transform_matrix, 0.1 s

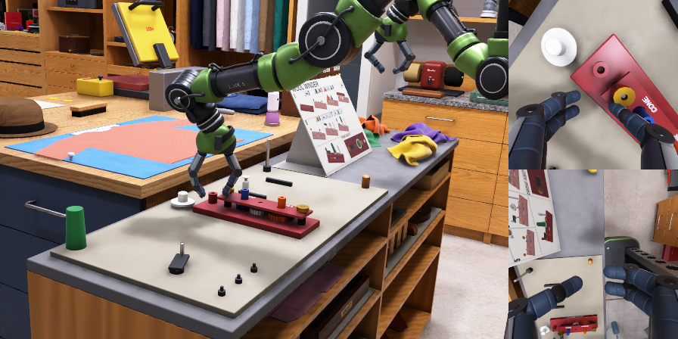R 363 -321 324, -5 0 -100, -100 -4 5, 25, tips 0 -22 129, 12 21 131, -12 21 131. L 584 219 76, 2 3 -100, -76 -65 -3, 38, tips 0 30 146, 12 -26 147, -12 -26 147. Base. Camera -111 1282 480, 47 -84 -27, -87 -50 5
right matrix: 0.036 -0.998 -0.050 0.363 -0.999 -0.036 0.000 -0.321 -0.001 0.050 -0.999 0.324; gripper: 0.025; thumb: 0.000 -0.022 0.129; index: 0.012 0.021 0.131; middle: -0.012 0.021 0.131
left matrix: 0.654 -0.756 0.016 0.584 -0.756 -0.654 0.025 0.219 -0.009 -0.029 -1.000 0.076; gripper: 0.038; thumb: 0.000 0.030 0.146; index: 0.012 -0.026 0.147; middle: -0.012 -0.026 0.147
base: 0.000 0.000 0.000

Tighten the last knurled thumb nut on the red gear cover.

right matrix: 0.036 -0.998 -0.051 0.364 -0.999 -0.036 0.001 -0.321 -0.003 0.051 -0.999 0.324; thumb: 0.000 -0.021 0.130; middle: -0.012 0.020 0.131
left matrix: 0.659 -0.752 0.027 0.603 -0.753 -0.658 0.024 0.203 -0.001 -0.036 -0.999 0.077; gripper: 0.034; thumb: 0.000 0.024 0.146; index: 0.012 -0.026 0.146
